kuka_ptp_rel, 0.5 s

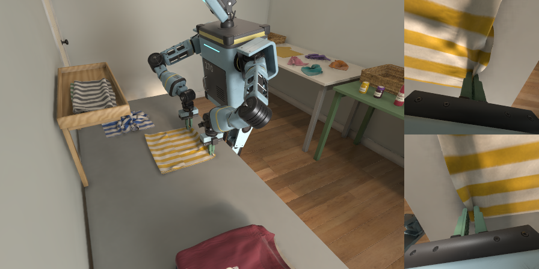R joints 81 13 -120 115 59 -68 22, 232 -30 814, -1 1 -100, 100 2 -1, 12. L joints 79 58 -122 130 48 -64 -4, 226 254 813, -1 0 -100, -100 0 1, 2. Torso joints 515. Base. Camera 715 1145 1611, -36 -75 -56, -90 44 0

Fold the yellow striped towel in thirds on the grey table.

R: PTP_REL {A1 0.80, A2 0.23, A3 0.52, A4 2.61, A5 0.50, A6 -1.71, A7 1.49}
R: GRIP(6.4)
L: PTP_REL {A1 1.04, A2 1.64, A3 0.42, A4 2.47, A5 0.24, A6 -1.24, A7 0.41}
L: GRIP(0.3)
